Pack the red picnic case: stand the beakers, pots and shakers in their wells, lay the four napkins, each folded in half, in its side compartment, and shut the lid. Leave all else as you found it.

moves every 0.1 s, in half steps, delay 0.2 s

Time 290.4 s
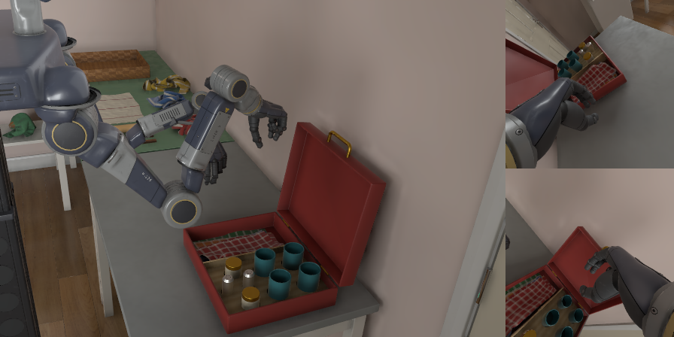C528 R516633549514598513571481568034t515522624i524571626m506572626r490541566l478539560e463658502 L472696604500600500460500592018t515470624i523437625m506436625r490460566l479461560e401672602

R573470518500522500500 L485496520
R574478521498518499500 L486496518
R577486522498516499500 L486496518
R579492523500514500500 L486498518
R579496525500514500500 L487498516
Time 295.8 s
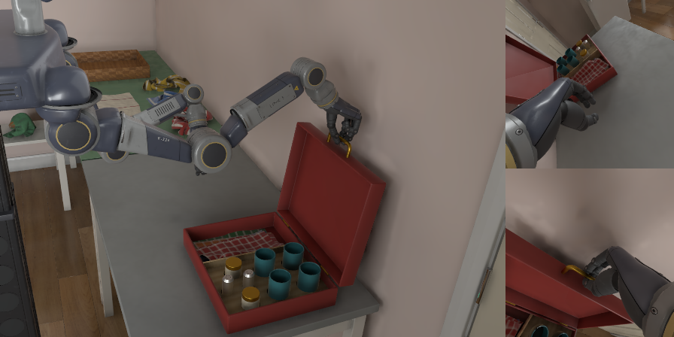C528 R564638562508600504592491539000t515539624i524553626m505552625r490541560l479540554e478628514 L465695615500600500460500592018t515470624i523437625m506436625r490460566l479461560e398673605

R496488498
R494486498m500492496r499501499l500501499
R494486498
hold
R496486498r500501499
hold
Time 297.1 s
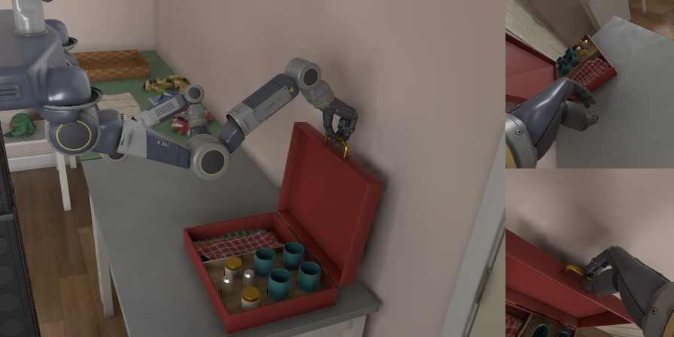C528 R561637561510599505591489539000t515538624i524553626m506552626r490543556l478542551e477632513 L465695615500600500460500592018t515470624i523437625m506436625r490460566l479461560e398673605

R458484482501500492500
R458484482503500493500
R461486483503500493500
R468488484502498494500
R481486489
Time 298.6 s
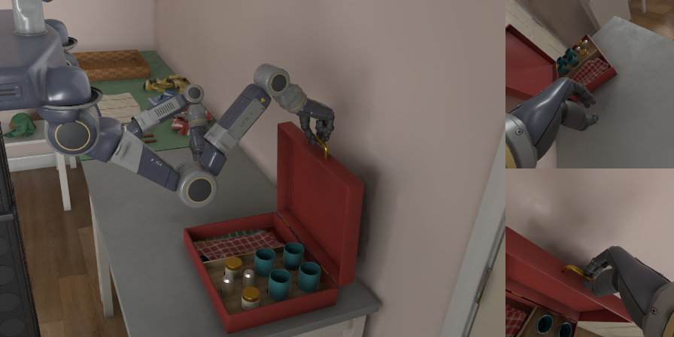C528 R547636555519598508590479539000t515538624i524553626m506552626r490543556l478542551e470647508 L465695615500600500460500592018t515470624i523437625m506436625r490460566l479461560e398673605

R483490493501500498500
R472492488502500494500
R461492483503500493500t500519492e484528482
R452494480503500493500
R445496476504500491500
R441500475505500489500
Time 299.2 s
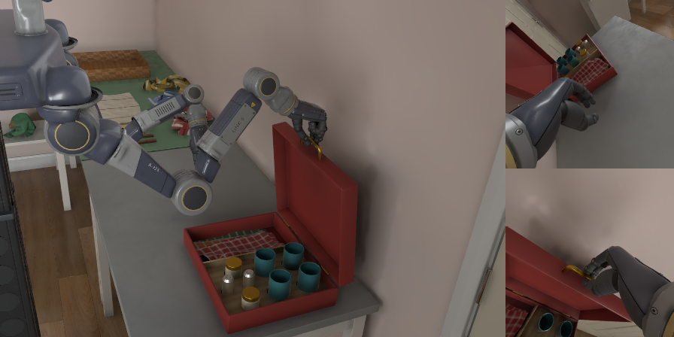C528 R542636552523597510589475538000t515538624i524553626m506552626r490543556l478542551e468651506 L465695615500600500460500592018t515470624i523437625m506436625r490460566l479461560e398673605

R439502474505500489500
R439504474504500491500
R441508475504500491500
R444510474504500491500
R442512473504500491500
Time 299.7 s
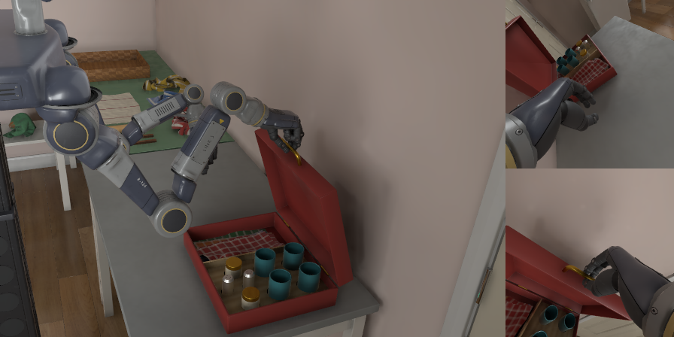C528 R527639546533593514586464536000t515538624i524553625m506552626r490543556l478542551e457664501 L465695615500600500460500592018t515470624i523437625m506436625r490460566l479461560e398673605

R444514474505500489500
R444516474505500489500
R444518474504500491500
R446520475504500491500
R447522475503500488500
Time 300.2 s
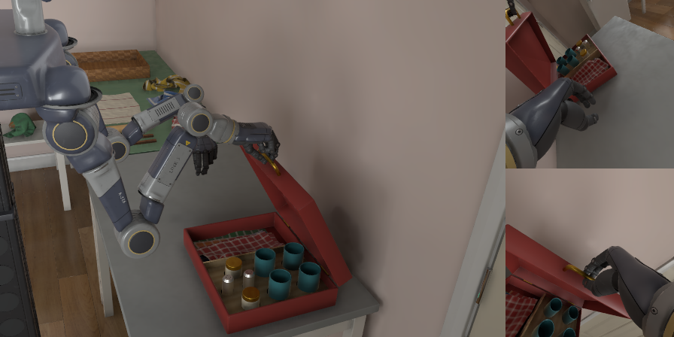C528 R512646540543588519581453534000t515538624i524553625m506552625r490543556l478542551e434677494 L465695615500600500460500592018t515470624i523437625m506436625r490460566l479461560e398673605

R447526475503500488500
R447528475505500489500
R449530476505500489500
R449530476505500489500
R451532477505500489500
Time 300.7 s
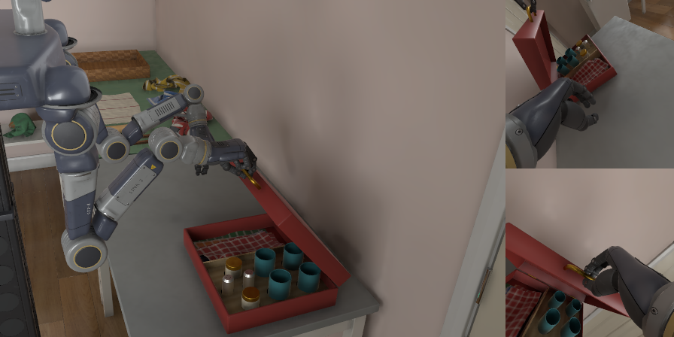C528 R500654535551583522577444532000t515539624i524553625m506552625r490543556l478542551e410681488 L465695615500600500460500592018t515470624i523437625m506436625r490460566l479461560e398673605

R453534478505498489500
R455538478505498489500
R457540479505500489500
R457542479505500489500
R459544480505500489500
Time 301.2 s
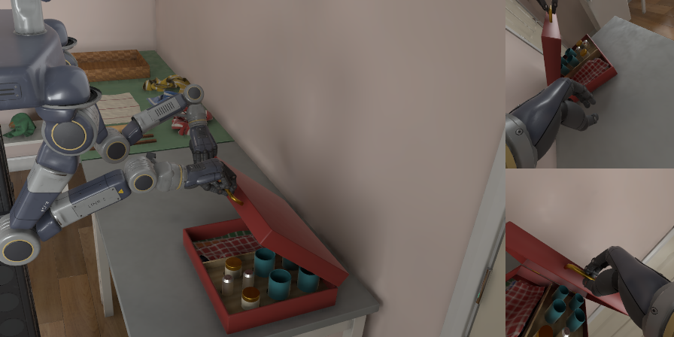C528 R490664530559576526570435530000t515539624i524553625m506551625r490543556l478542551e376672482 L465695616500600500460500592018t515470624i523437625m506436625r490460566l479461560e398673605

R460546481505500489500
R463548480505500489500
R463550480504500491500t499517493m500494496
R464552482504500491500
R468554484505500489500
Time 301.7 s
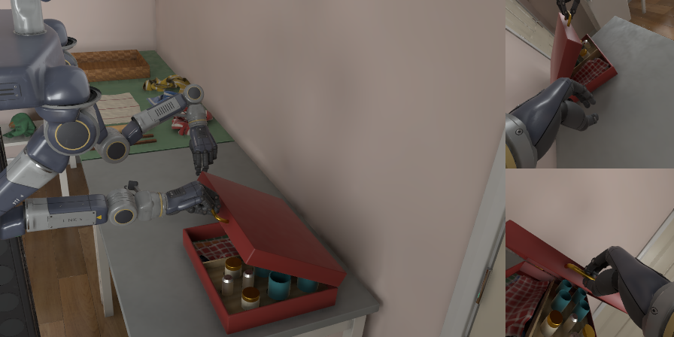C528 R481677526567568529563427527000t515539623i524552625m506551625r490543556l478542551e361659471 L465695616500600500460500592018t515470624i523437625m506436625r490460566l479461560e398672605

R470556485505500489500
R471558486504500491500
R473558486504500491500
R477554488503500493500
R479548489503500493500
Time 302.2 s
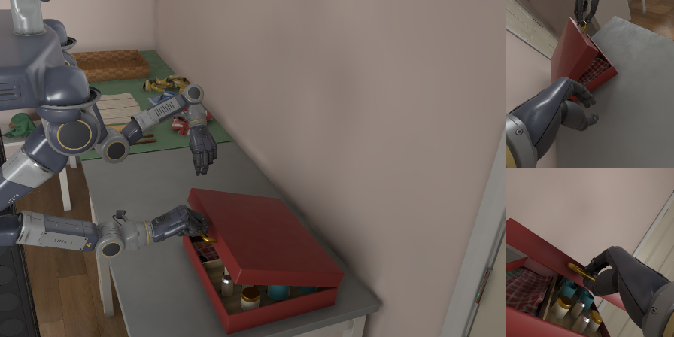C528 R474693523575558532554419523000t515540623i524552625m506551624r490543556l478542551e359656466 L465695615500600500460500592018t515470624i523437625m506436625r490460566l479461560e398672605

R482544490503500493500
R484540491502500494500
R486536492502500496500
R488532493502500496500
R488526493t498516494i497489496m500495498
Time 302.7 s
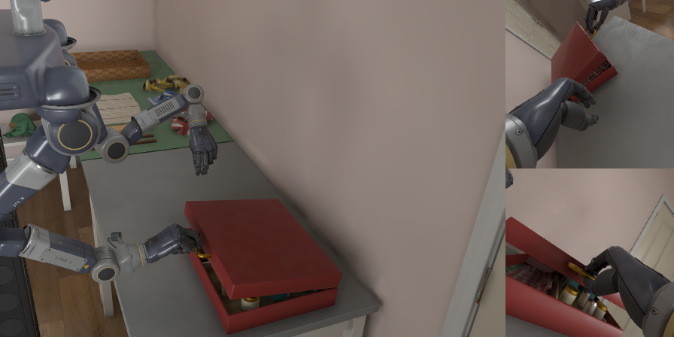C528 R471704522579552533548415520000t515541623i524552625m506551624r490543556l478542551e363659467 L465695615500600500460500592018t515470624i523437625m506436625r490460566l479461560e398672605

R490522493501500498500
hold
R493506495
hold
hold
